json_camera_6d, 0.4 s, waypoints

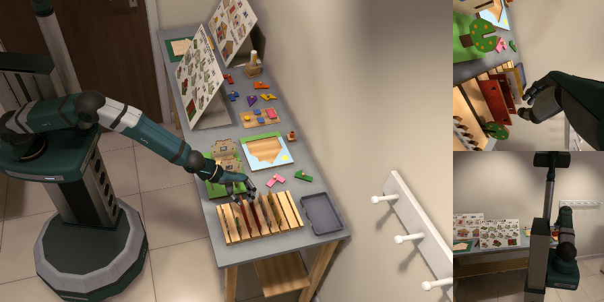R 62 173 1380, 35 90 27, 90 -40 16, 18, tips 16 30 124, 21 63 125, 4 63 125. Base. Camera 2072, 1 -65 -76
{"arm": {"position": [0.062, 0.173, 1.380], "rotation": [-0.248, -0.193, 0.949, 0.905, -0.396, 0.156], "gripper": 0.018, "thumb": [0.016, 0.030, 0.124], "index": [0.021, 0.063, 0.125], "middle": [0.004, 0.063, 0.125]}, "base": [0.000, 0.000, 0.000]}

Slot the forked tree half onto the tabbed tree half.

{"arm": {"position": [0.062, 0.173, 1.380], "rotation": [-0.250, -0.195, 0.948, 0.904, -0.398, 0.157], "gripper": 0.018, "thumb": [0.015, 0.030, 0.124], "index": [0.022, 0.063, 0.125], "middle": [0.004, 0.063, 0.125]}, "base": [-0.089, 0.006, -0.132]}
